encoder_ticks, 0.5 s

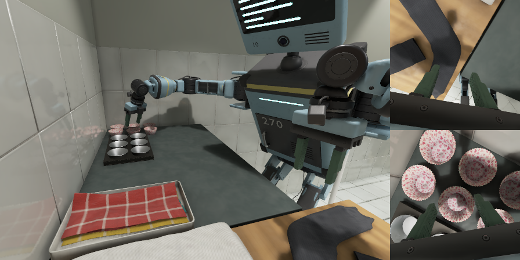R joints 121 76 -89 81 70 -84 73, 525 -638 74, 13 -32 -94, -92 -39 0, 68. L joints 127 55 -77 124 -78 103 -115, 421 237 163, 0 0 -100, -10 -100 0, 55. Torso joints 320. Base. Camera 836 367 357, -57 -77 -30, -81 59 3
3429,2912,1037,2967,2849,1097,2881,68,3496,2673,1177,3456,1156,3217,737,55,320,0,0,2048

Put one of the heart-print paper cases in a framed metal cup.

3416,2911,1034,2967,2848,1111,2888,91,3496,2673,1177,3456,1156,3217,737,55,320,0,0,2048
